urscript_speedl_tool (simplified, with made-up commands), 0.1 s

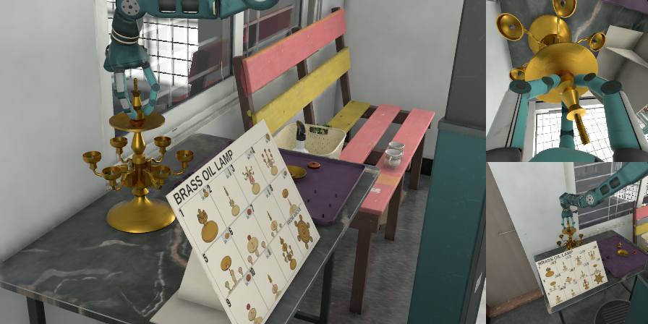R -225 450 1314, 19 96 -19, 69 -27 -67, 26, tips 0 -21 153, 18 10 153, -19 11 153. Base. Camera 718, 1 40 92, 100 -3 0

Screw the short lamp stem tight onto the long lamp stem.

speedl(in_tool([0.007, 0.000, -0.006, 0.02, -0.63, 2.16]), a=5)
rq_move(238)
set_thumb([0.000, 0.000, 0.000])
set_index([0.000, 0.000, 0.000])
set_middle([0.000, 0.000, 0.000])
set_base([0.000, 0.000, 0.00])
